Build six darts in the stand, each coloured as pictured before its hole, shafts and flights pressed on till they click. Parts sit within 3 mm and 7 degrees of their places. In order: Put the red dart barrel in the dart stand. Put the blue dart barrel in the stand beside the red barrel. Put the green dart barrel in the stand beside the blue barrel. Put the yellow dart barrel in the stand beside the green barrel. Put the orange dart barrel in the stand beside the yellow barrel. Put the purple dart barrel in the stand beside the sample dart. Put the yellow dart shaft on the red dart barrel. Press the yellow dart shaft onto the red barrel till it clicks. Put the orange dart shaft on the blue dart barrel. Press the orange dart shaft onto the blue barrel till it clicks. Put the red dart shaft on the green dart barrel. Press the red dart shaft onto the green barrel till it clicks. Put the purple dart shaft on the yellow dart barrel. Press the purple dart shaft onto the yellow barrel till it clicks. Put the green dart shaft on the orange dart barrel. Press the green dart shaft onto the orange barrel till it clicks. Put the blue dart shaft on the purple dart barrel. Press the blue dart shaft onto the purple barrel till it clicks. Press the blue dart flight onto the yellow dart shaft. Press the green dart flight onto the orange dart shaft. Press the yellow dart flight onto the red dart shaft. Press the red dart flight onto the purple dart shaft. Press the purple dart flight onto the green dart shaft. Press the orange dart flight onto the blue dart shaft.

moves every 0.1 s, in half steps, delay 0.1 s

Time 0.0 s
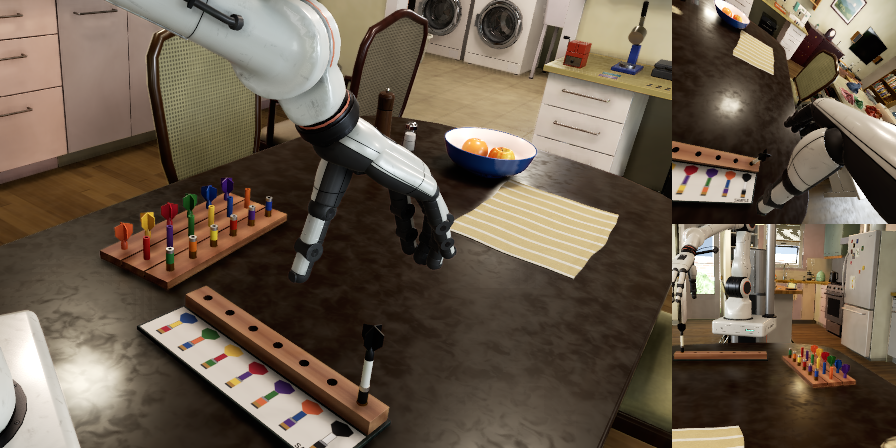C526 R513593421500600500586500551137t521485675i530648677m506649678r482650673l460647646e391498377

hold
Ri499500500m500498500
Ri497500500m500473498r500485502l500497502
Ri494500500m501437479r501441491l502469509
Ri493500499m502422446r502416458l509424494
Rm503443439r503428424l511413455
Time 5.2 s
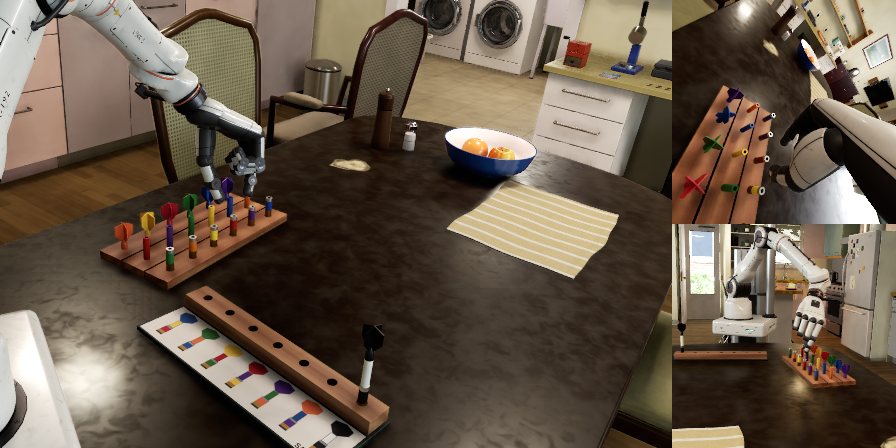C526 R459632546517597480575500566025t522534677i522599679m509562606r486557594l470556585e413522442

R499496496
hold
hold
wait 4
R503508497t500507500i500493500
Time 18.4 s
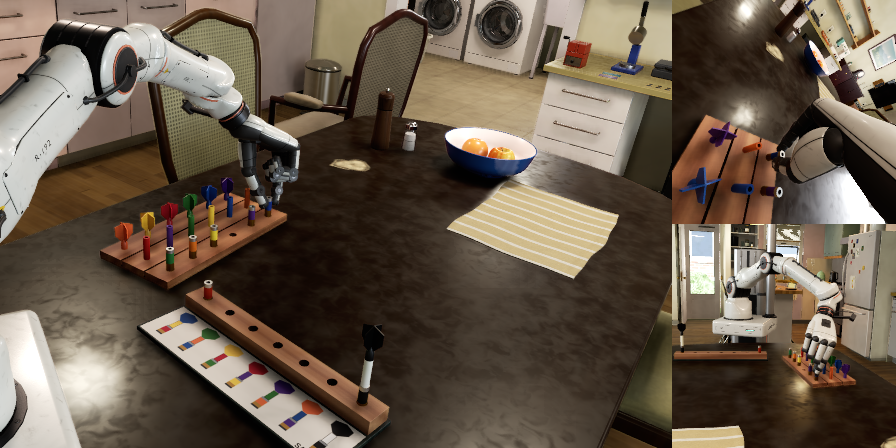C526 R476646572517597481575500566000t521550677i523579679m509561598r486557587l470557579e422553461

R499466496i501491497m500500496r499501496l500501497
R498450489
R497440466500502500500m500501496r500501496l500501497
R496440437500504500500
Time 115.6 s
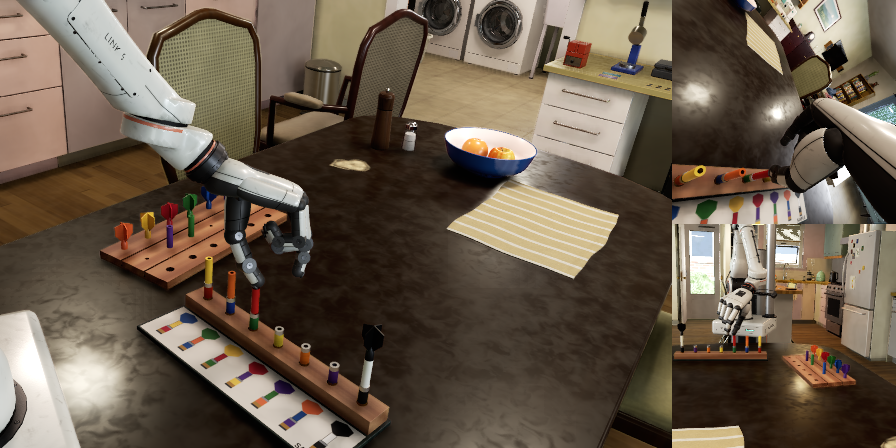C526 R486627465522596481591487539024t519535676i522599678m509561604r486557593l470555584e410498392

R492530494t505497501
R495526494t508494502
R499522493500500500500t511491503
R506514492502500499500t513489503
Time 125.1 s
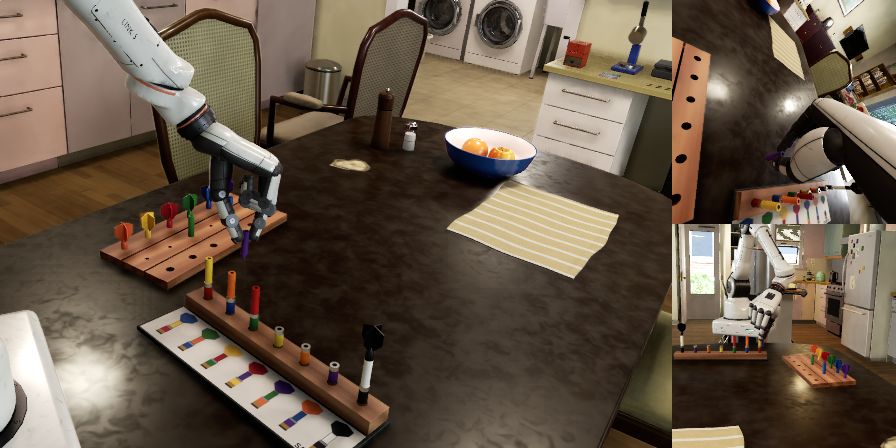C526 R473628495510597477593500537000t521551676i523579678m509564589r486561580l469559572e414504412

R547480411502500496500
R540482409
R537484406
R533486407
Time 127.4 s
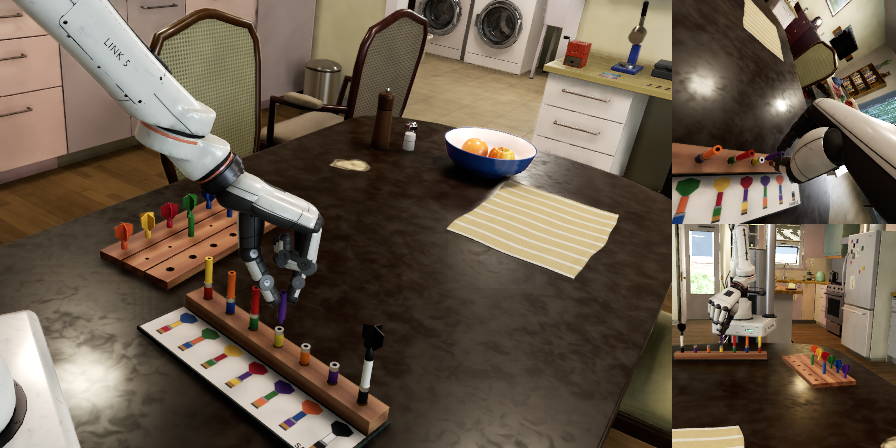C526 R490629452514597479593494537000t521551676i523579678m509564589r486561580l469559572e408498386

R500510500
R500508500
R500506497
R502506496
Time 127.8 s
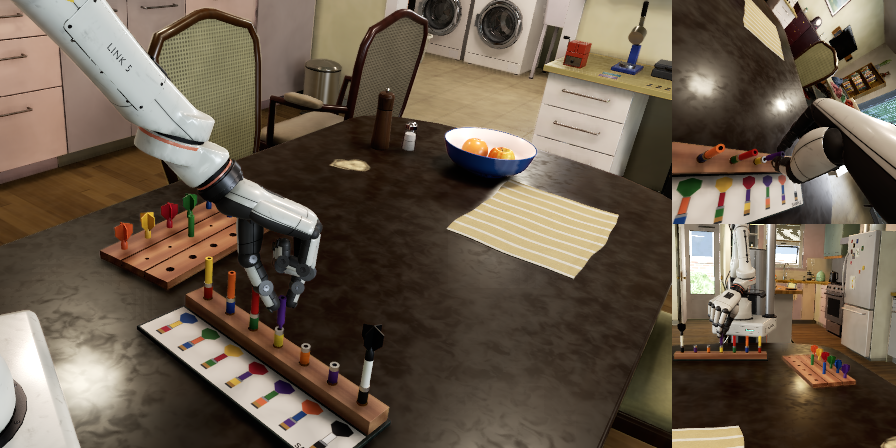C526 R490631452514597479593494537000t521551676i523579678m509564589r486561580l469559572e409498387

R502506499
R500508500
R499508498t502508498
R500508497
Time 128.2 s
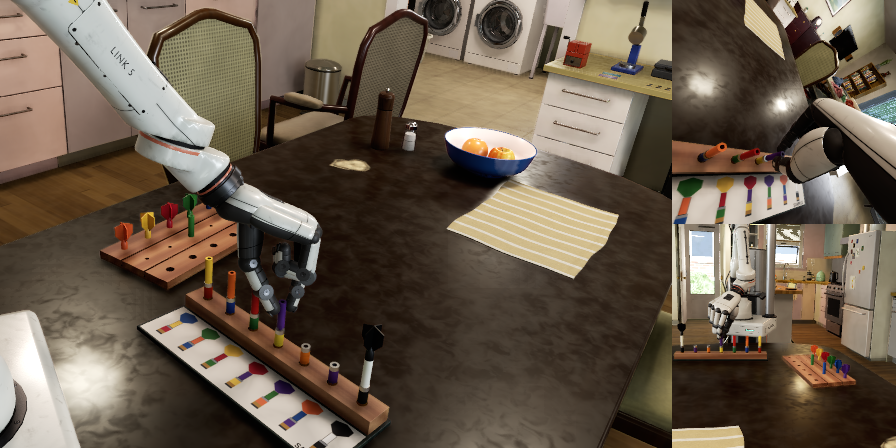C526 R490633452514597479593494537000t521551676i523579678m509564589r486561580l469559572e410498389

hold
R499502498
hold
hold
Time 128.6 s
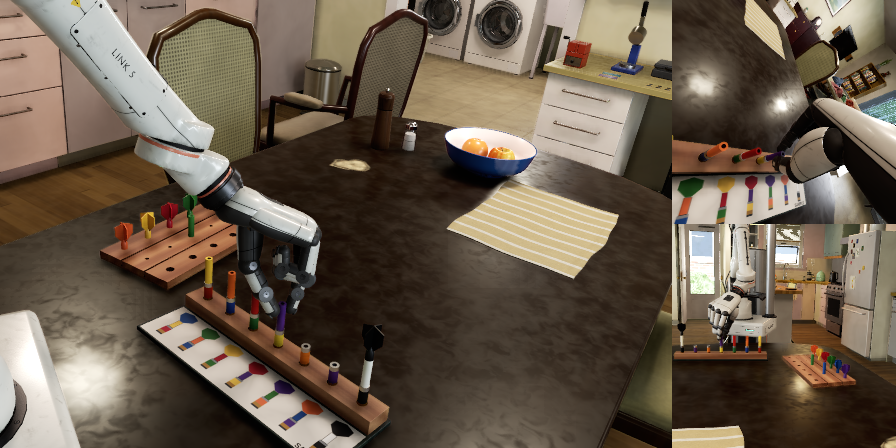C526 R490633452514597479593494537000t522551676i523579678m509564589r486561580l469559572e411498389

R500500497t502506499i501494498
Rt501503499i501497499
Rt500499500i500501500
R500498497
R500494497t500498500i499502500
R502486499t500498500i499502500
R504474502502498499500t500495500i499505500m500500501r500500501l500500501
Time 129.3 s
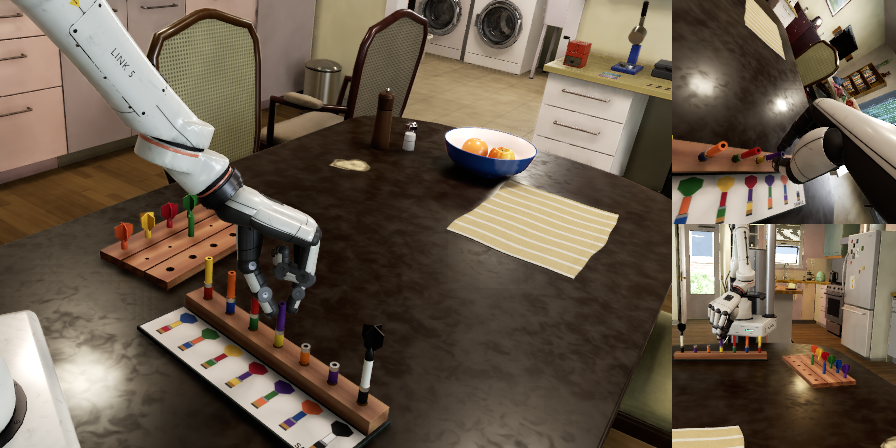C526 R490633452514597479593494537002t521549676i523581678m509564589r486561580l469559572e410498389

R511464504502498496500t500490500i499511500m500501505r500500504l500500504
R522468510503498495500t500486500i499516500m500499506r500499506l500499505
R529478515503498492500i499514500m499498511r500495507l501498506
R526490512503498492500m499499506r500497508l500498504
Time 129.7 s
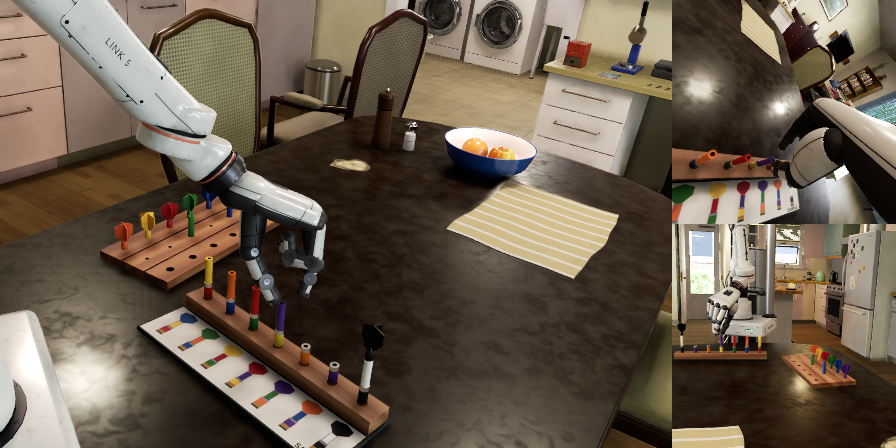C526 R493627454517597481592491538016t521540676i522591678m510564594r486561583l469559576e408498386

R518500508502498493500m499502505r500500505l501497505
R508506503m500500503r500501505l501498504
R503508500m500500503r500500503l501499504
R496512498m500500503
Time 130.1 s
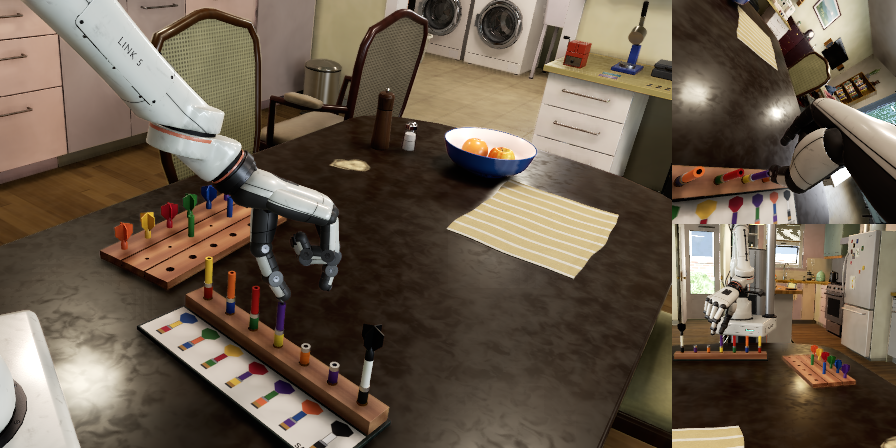C526 R497626456521596482591487539027t521534676i521600678m509563601r486558591l469556582e410498388

R492520497m500500503r500499501
R489526496498500501500
R490530495m500499502
R495528494t507494503
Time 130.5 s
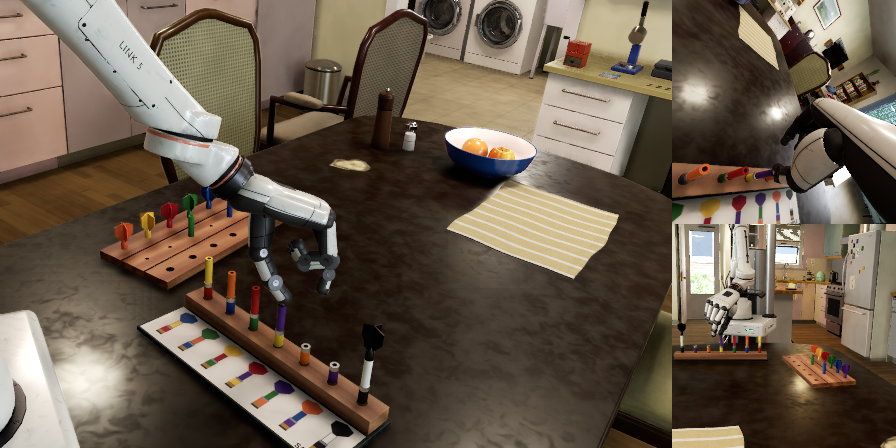C526 R496628456521596482591487539021t516539675i521600678m509562605r486557594l469556584e411498390

R499522493t510491503
R503512492t512489504
R509502492503502497500t514488504
R512492495505502496500t513488503
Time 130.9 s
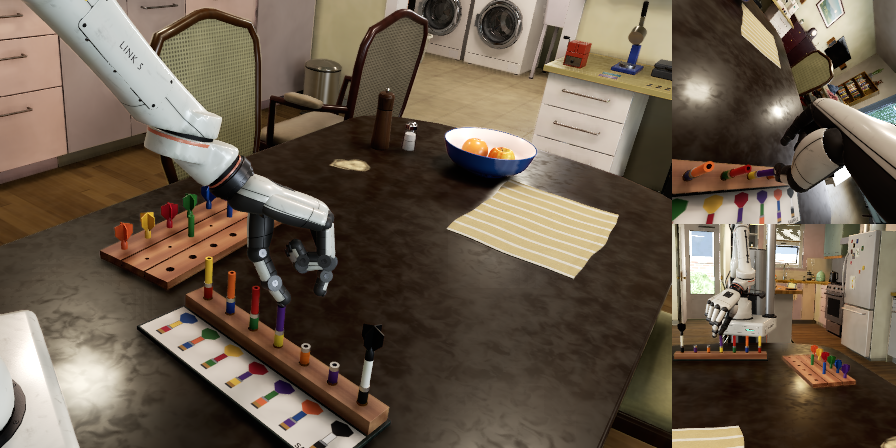C526 R495629456520596481591489540020t516539675i521600678m509562605r486557594l469556584e411498390

R509486498t511490502
R506490498t507493501
R503494497502500496500t502498500
Rt497502500
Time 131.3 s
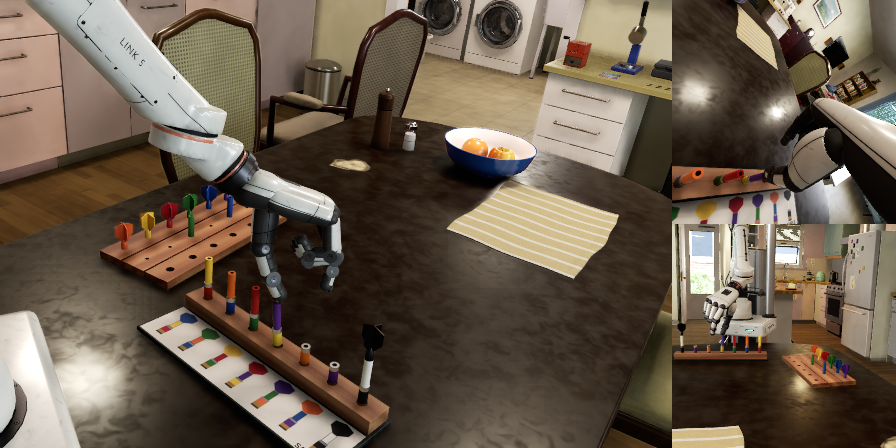C526 R498626456521596482591487539032t529527678i521600678m509562605r486557594l469556584e410498388

Rt494505499
R500498500t494505499
Rt496504499
R500498500
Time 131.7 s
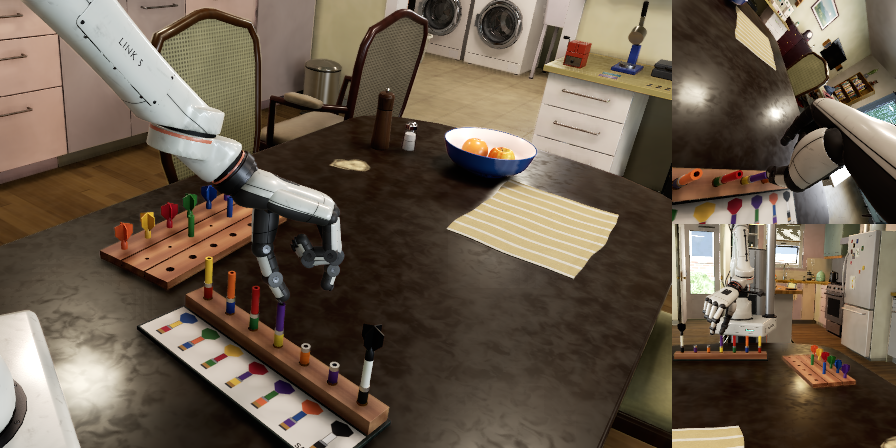C526 R498626456522596482591486539028t524531677i521600678m509562605r486557594l469556584e410498388

R497488503
R491478511
R477478531500500503500t499501500
R462486554
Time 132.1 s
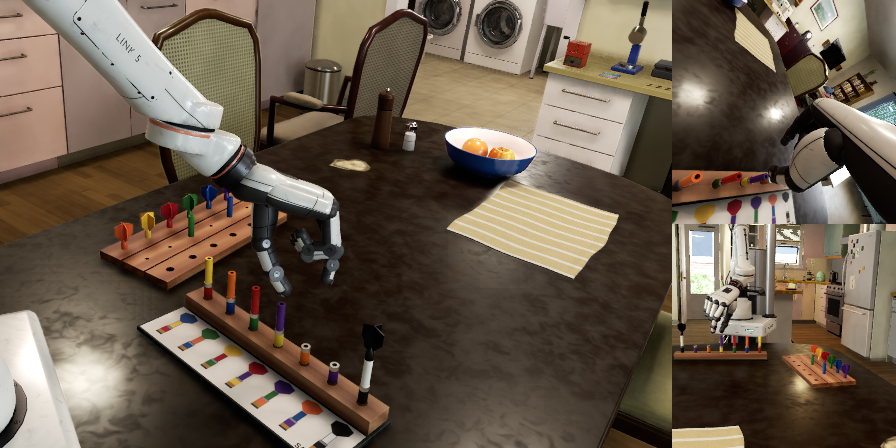C526 R496623458522596483591486539027t522533677i521600678m509562605r486557594l469556584e409498387

R451496572498500504500
R442504583497500505500
R440508587
R440510587498502504500
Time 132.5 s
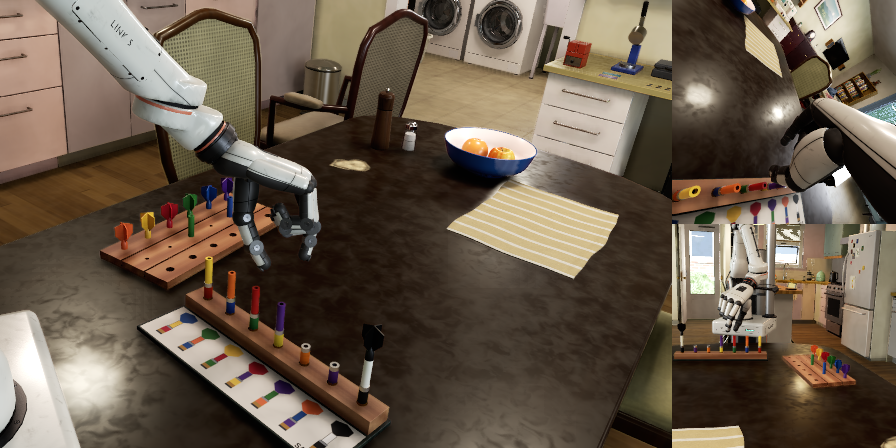C526 R487622472520596481592489539026t521534677i521600678m509562605r486557594l469556584e411499394

R441510584500502506500
R442510583500500506500
R443510584500500506500
R442510585500500506500
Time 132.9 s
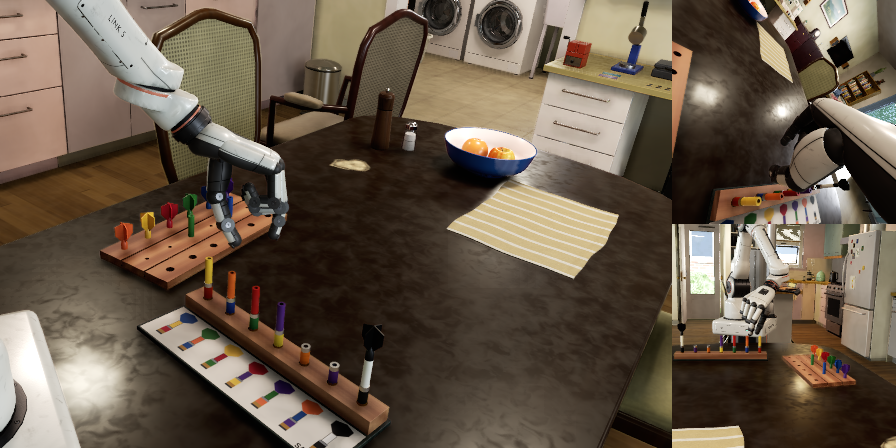C526 R473624491518596479592491537026t521534677i521600678m509562605r486557594l470556584e412502408

R442508585500500506500
R443508584500500506500
R443508584500500506500
R442508583500500506500
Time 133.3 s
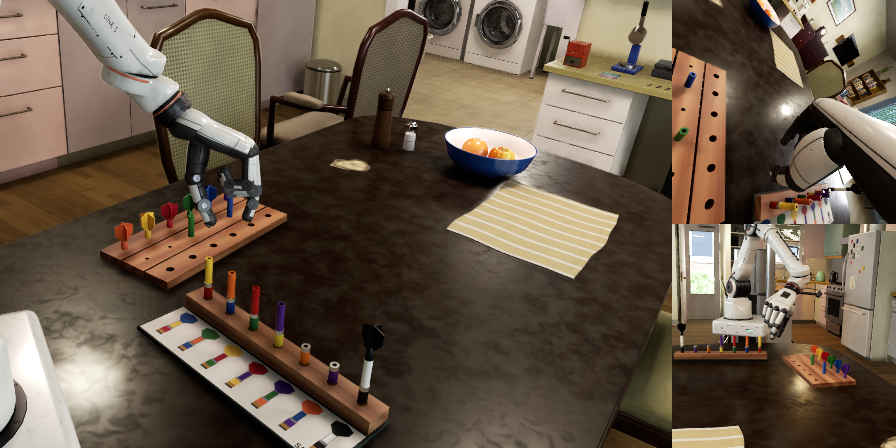C526 R460627511514596477593495537026t521534677i521600678m509562605r486557594l470556584e410508422

R441510584
R444512581501500504500
R450514573501502504500
R458518561500500503500
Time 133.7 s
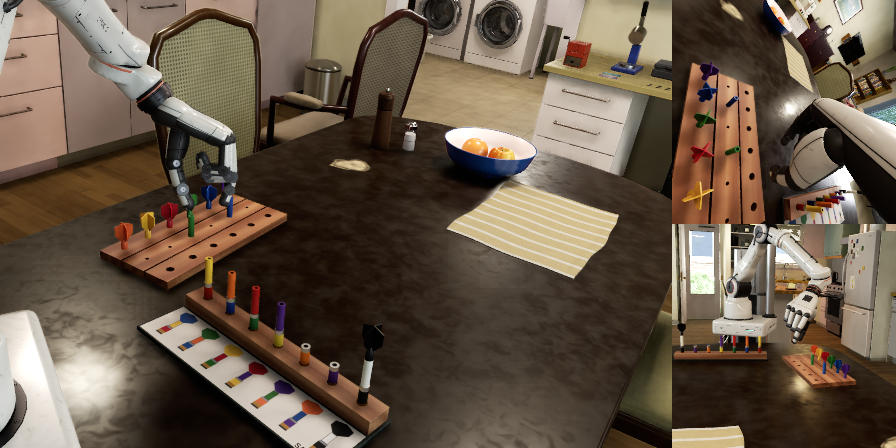C526 R447629529511596476593498536026t521534677i521600678m509562605r486557594l470556584e407517437

R470524542500500503500
R483524526
R494518511
R498510501
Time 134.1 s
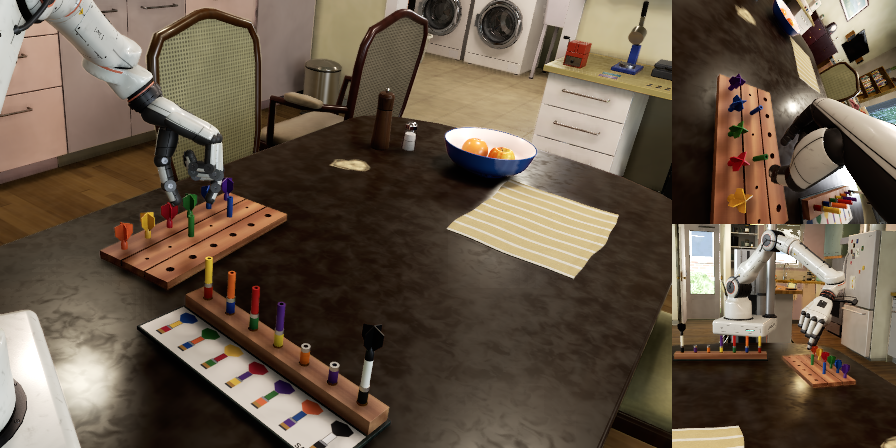C526 R440635540510596475593500536026t521534677i521600678m509562605r486557594l470556584e404527447

R500504497
hold
hold
hold
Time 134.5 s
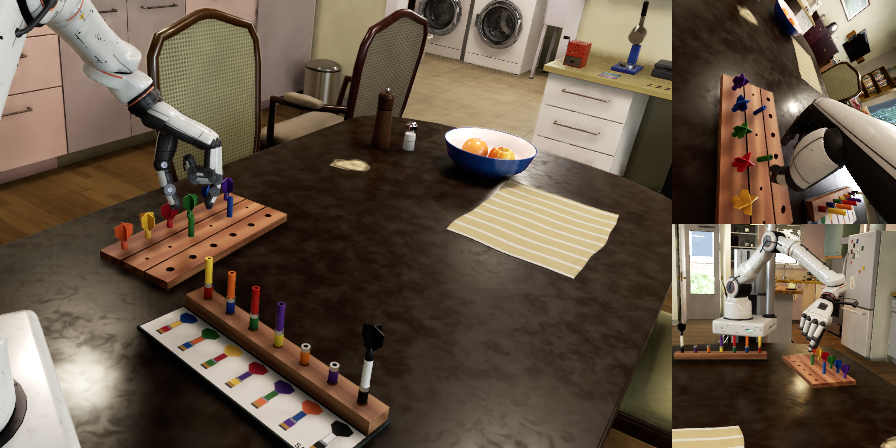C526 R440636540509597476593500536026t521534677i521600678m509562605r486557594l470556584e404527447

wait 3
R500512497501500502500t500506500i500494500
R502526496500498503500
R502534496500498503500t500506500i500494500
R500534497t500505500i500494500
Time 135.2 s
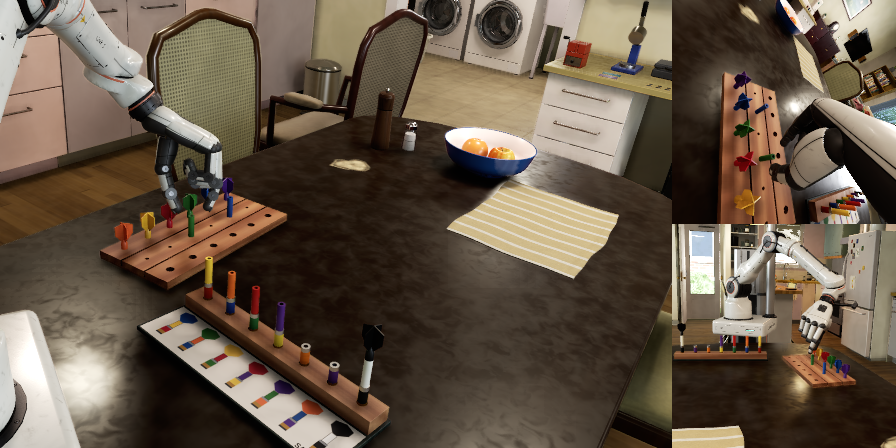C526 R440639540509597476593501536020t521538677i522596678m509562605r486557594l470556584e405527447

R500526497t500505500i500494500
R502514499t500505500i500494500
R502506499t500505500i500493500
Rt500505500i501493500
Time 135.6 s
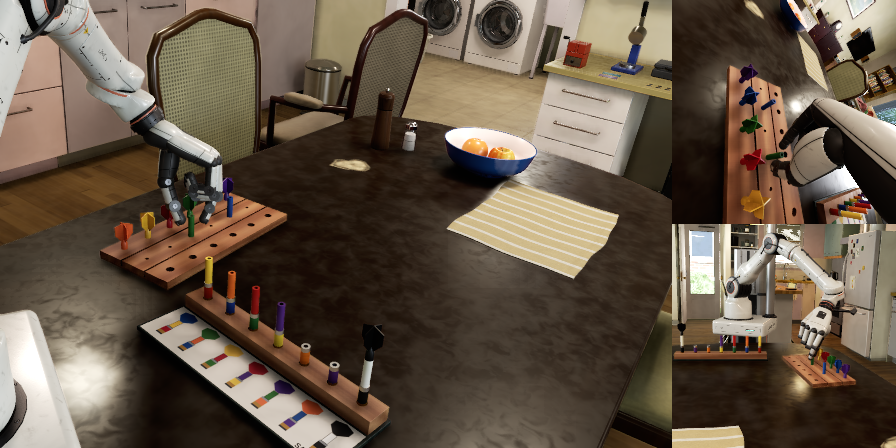C526 R440646540508597476593501537009t521545677i522588679m509562605r486557594l470556584e405530449

Rt500505500i501493500
Rt500506500i501493500
Rt500506500i501493500
Rt500501499i500496499
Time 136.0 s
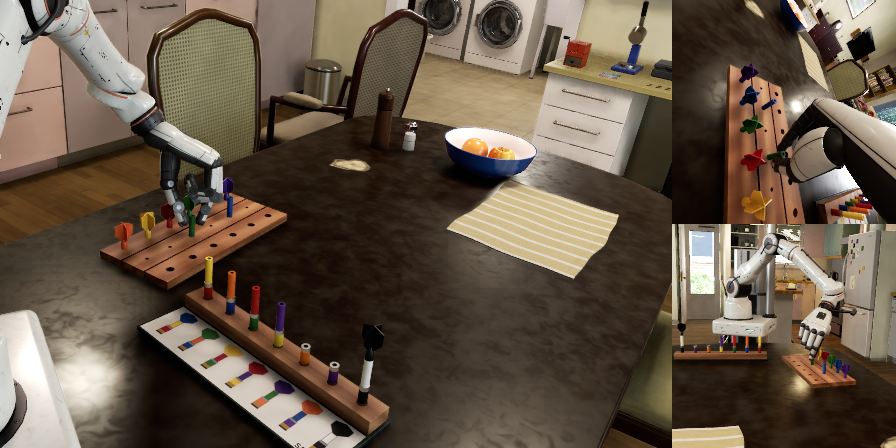C526 R440646540508597476593501537000t522550677i523581679m509562605r486557594l470556584e405530449

Rt500505498i500495498m500500499r500500499
Rt501509497i501492497m500499495r500500496l501501496
hold
Ri502492497m500500495r500500496
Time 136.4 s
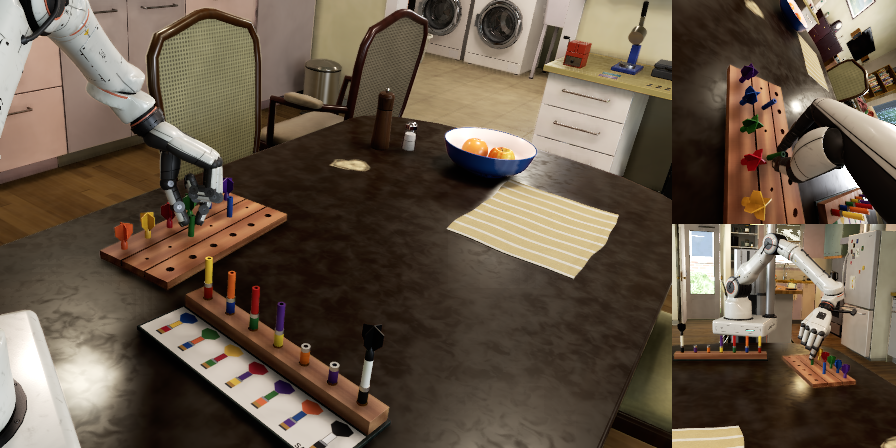C526 R440646540508597476593501537000t521550677i523579679m509561604r486557592l470556583e405530449

Rm500500495r500500496l501501497
Rr500500496l501501497
R499496498m500500496r500501496l500501497
R499492498m500500496r500501496l500501497
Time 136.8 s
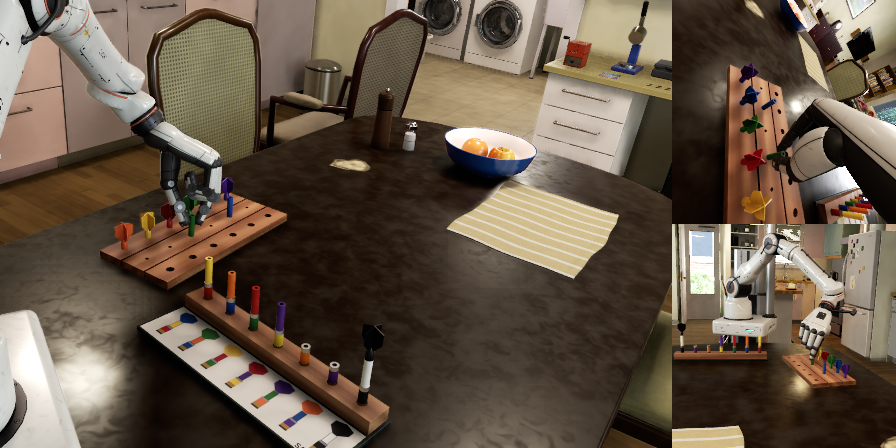C526 R440646540508597476593501537000t522551677i524579678m509561597r486557587l470557578e405530449

R500484497
R505470493m500500496r499501496l500501497
R515458487
R539456469m500501497r499501497l500501497
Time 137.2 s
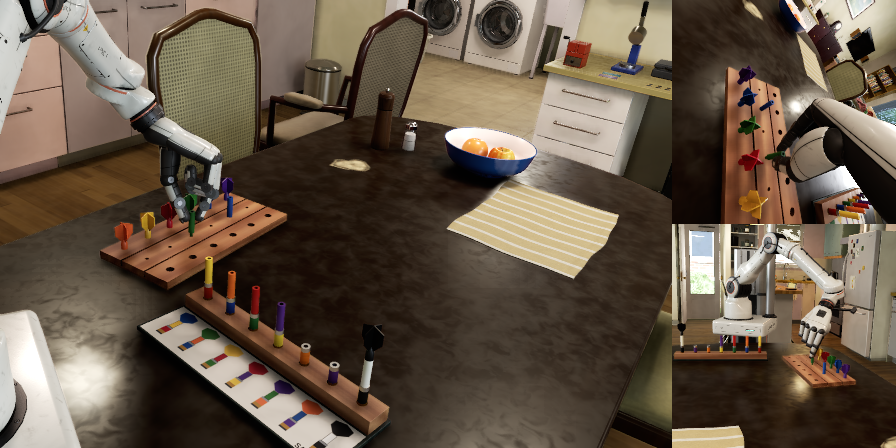C526 R441641540508597476593501537000t522551677i524579678m509561593r486558582l469559575e406527446

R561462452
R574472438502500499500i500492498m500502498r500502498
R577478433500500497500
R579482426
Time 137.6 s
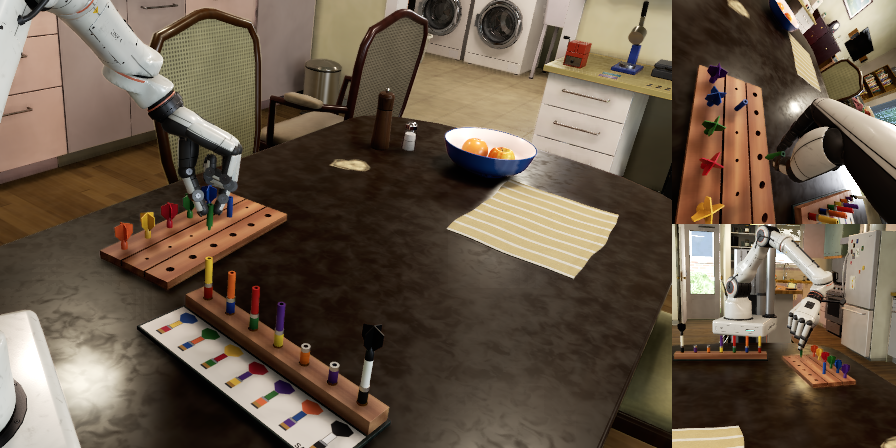C526 R455634529508597477593501537000t522551677i523579679m509563590r486559580l469559572e411517436

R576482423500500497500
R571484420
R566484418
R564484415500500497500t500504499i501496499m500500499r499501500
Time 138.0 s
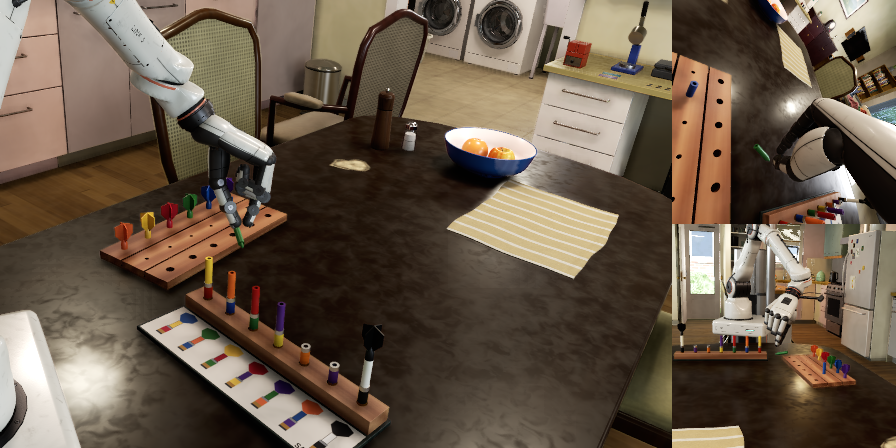C526 R471631512509597477593500537000t522556676i524574677m509564589r486560579l469559572e416510424

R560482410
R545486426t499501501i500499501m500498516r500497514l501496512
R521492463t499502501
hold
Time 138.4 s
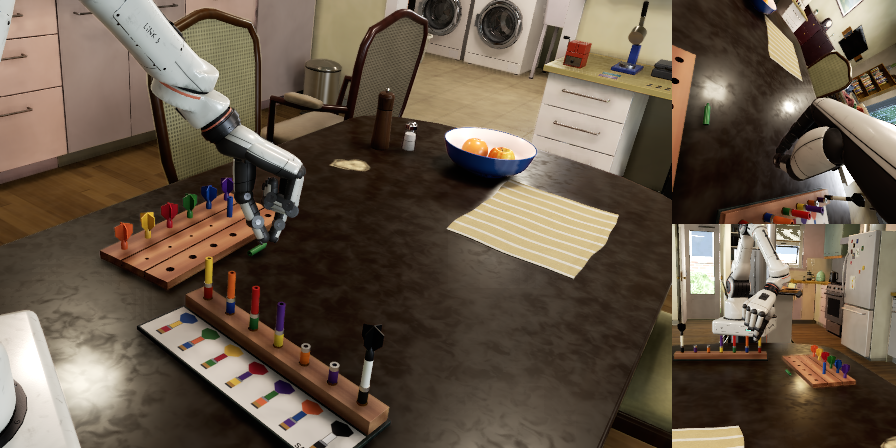C526 R482628496510597478593499537000t522556676i524575678m509561597r486558586l470556578e417505414

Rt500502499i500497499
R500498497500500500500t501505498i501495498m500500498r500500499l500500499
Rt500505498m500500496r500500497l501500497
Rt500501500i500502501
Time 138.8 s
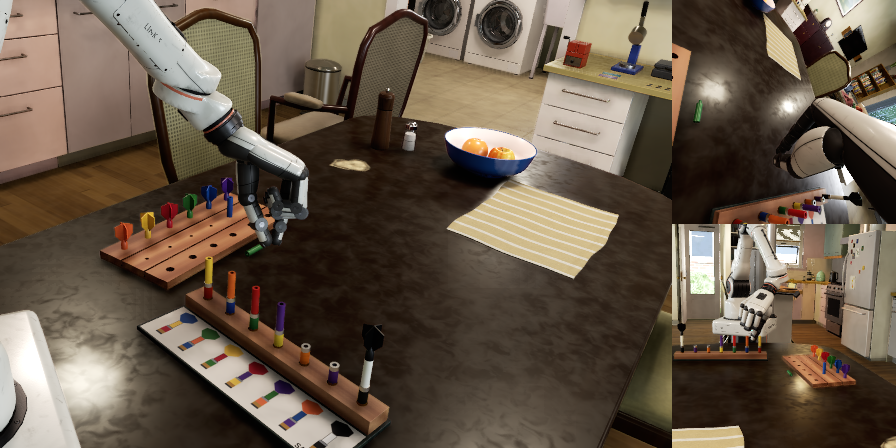C526 R482628496510597477593499537000t521556677i523574678m509562605r486557593l470555584e417505414

Rt500484503i498525504m500500499l501501498
Rt498455504i497546504m500500502r500500501l500501500
Rt500436500i498563498m500500504r500500502l500500502
Rt502453498i500549496r500500503
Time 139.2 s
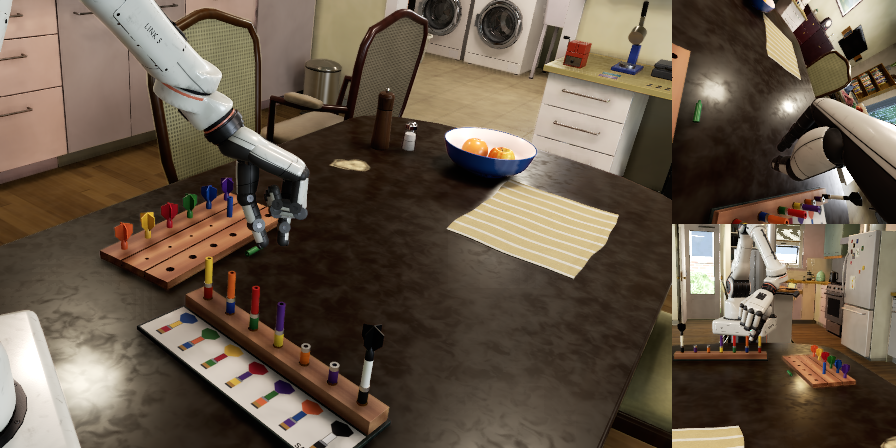C526 R482628495510597478593499537016t521540680i522593682m509562602r486557590l470556581e417505414

Rt502470495l500500502
Rt500486496i500513496l500500502
Rr500500501
Ri500506498
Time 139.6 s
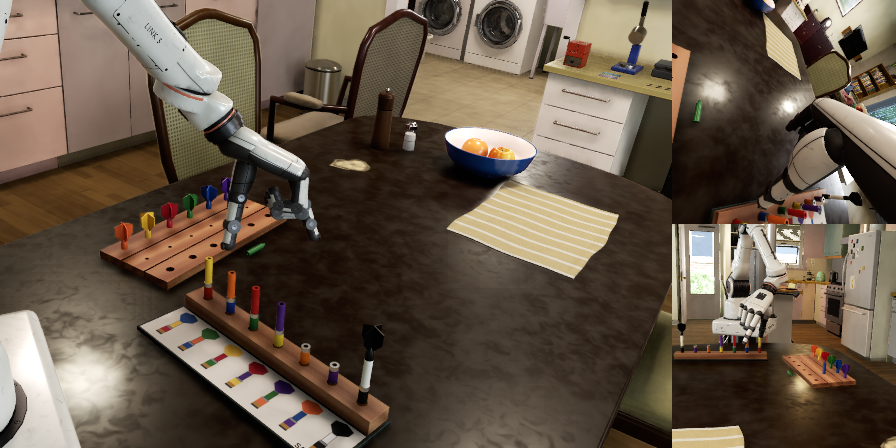C526 R482628495510597478593499537093t522488676i522643678m509562605r486557593l470556584e417505414

Rt500504501i500501500
R499494498t500512502i500494501
R499490498t500517502i500488501
R500478497t500514500i500488500
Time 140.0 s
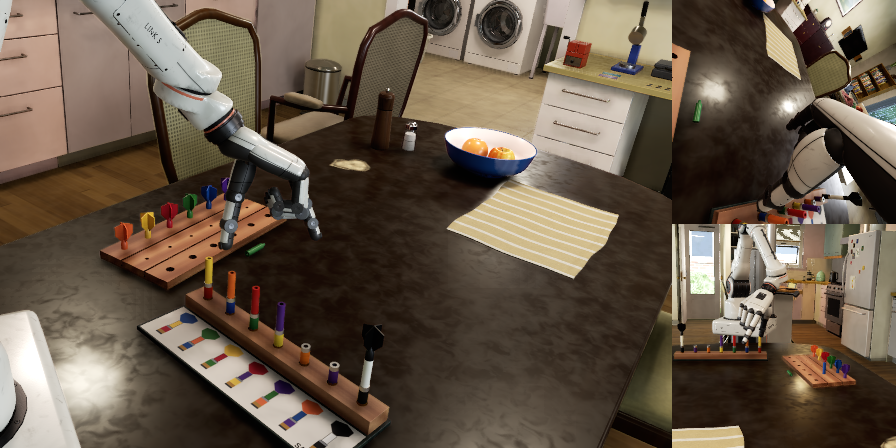C526 R482628496510597478593499537087t522493677i521640678m509562605r486557594l470556585e417505414

R500464497t500510499i500490499
R500460497497498503500t500509499i500490499
R500468497490494506500t500512500i500488500
R499488496482490510500t500514500i500487500
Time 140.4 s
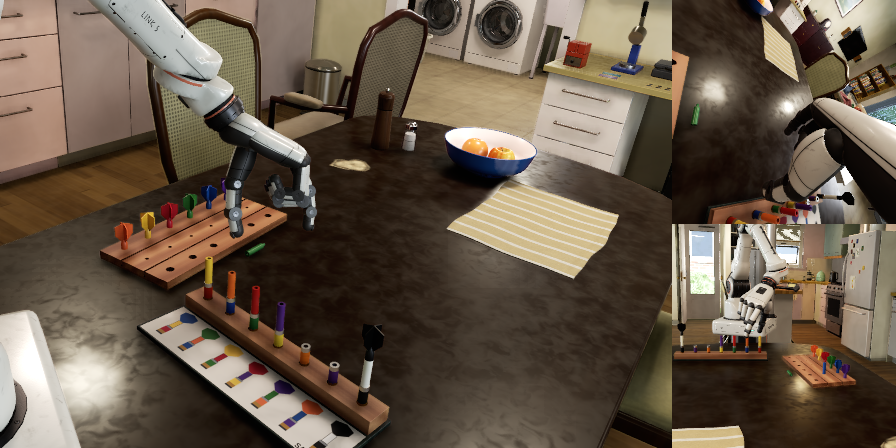C526 R482621495509597476592501538065t522507676i522625678m509562605r486557594l470556585e416504411

R499510496476486515500t500512498i500487495
R497520497475482520500t500510494i500488489
R496520498476480521500t500509487i501488481
R494518500479478521500t501508484i502489484
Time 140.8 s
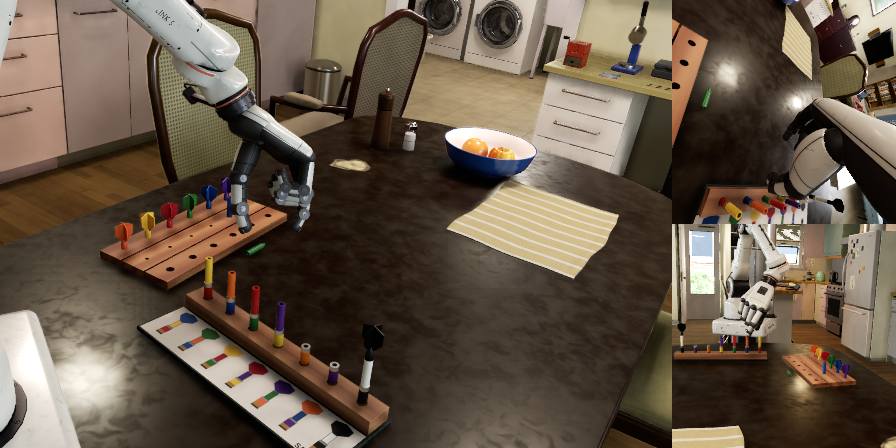C526 R481622494502592462587517546043t522522674i522609673m509562605r486557594l470556585e419506415

R493518501482478521500t500503492i502490490
R491516505484478524500t501505490i502490497
R491516508487476525500t502509494i501494499
R491514508489474523500t502511494i501495500
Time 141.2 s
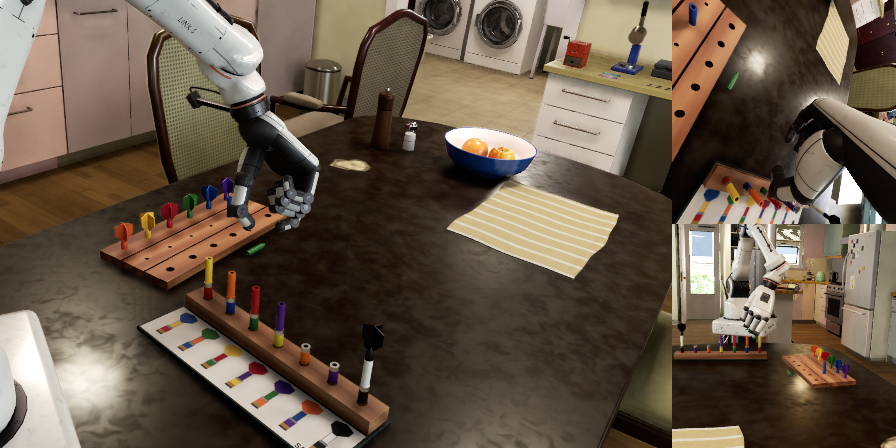C526 R479627495494584447572541556026t523531658i524594657m509562605r486557594l470556585e425511424

R489514509491474524500t501509498i500498500
R491512511494474524500t499495502i500499500
R491512511494474524500t499498499i500496499m500500497r500500497l501500498
R491510514497474524500t500501500i500499500m499500500r499500500l501500500
